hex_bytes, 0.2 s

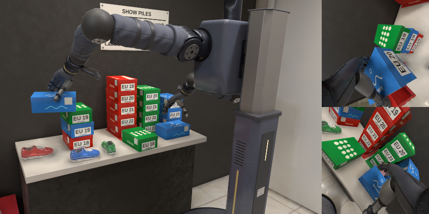R 89 362 1329, 8 100 4, -80 3 60, 96, tips 15 -25 115, 21 118 117, 4 119 117, -12 120 113, -28 115 94. L -438 232 1073, -49 82 -29, 37 -10 -92, 96, tips 15 17 120, 21 -110 121, 4 -107 125, -12 -106 121, -28 -103 103. Base. Camera 508, 1 23 97, 100 -4 0

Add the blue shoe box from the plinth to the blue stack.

80080080080080080000D8008008008008008008008008008008008008008008008AC72D5D68A87E28FB0007E68147F4800800800800800800800800800800800800800800800
